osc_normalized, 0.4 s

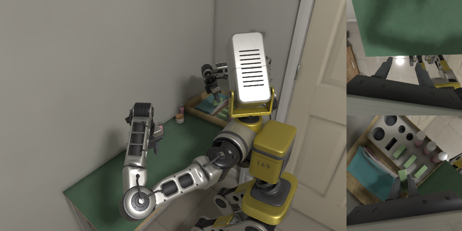R 365 -383 134, -21 -27 -94, -77 63 -1, 17. L 307 288 243, 8 -3 -100, -33 -94 0, 61. Base. Camera -216 758 886, 52 -64 -56, -80 -60 -6

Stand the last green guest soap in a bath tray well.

[-0.079, -0.204, -0.009, 0.005, -0.001, -0.414, 0.79, 0.000, 0.000, 0.000, 0.000, 0.000, 0.000, -0.11, 0.000, 0.000, 0.000]
